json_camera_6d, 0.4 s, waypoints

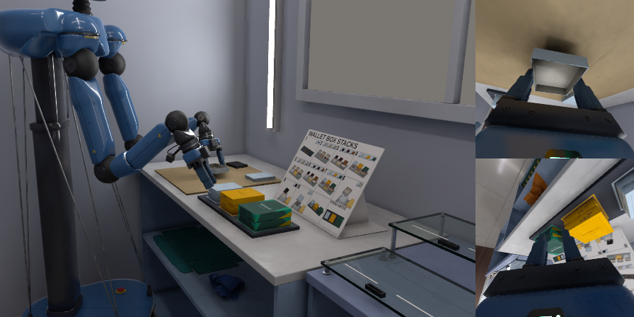R -90 79 1444, 47 88 11, 17 -21 96, 32. L -103 33 2006, 28 95 -13, 76 -14 64, 78. Base. Camera 513, 1 -98 -21
{"right": {"position": [-0.090, 0.079, 1.444], "rotation": [-0.866, 0.434, 0.247, 0.170, -0.210, 0.963], "gripper": 0.032}, "left": {"position": [-0.103, 0.033, 2.006], "rotation": [-0.586, 0.279, 0.760, 0.759, -0.137, 0.636], "gripper": 0.078}, "base": [0.000, 0.000, 0.000]}

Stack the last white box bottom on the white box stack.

{"right": {"position": [-0.090, 0.079, 1.444], "rotation": [-0.867, 0.433, 0.247, 0.170, -0.210, 0.963], "gripper": 0.032}, "left": {"position": [-0.084, 0.024, 1.874], "rotation": [-0.826, 0.343, 0.448, 0.406, -0.189, 0.894], "gripper": 0.073}, "base": [0.000, 0.000, 0.000]}
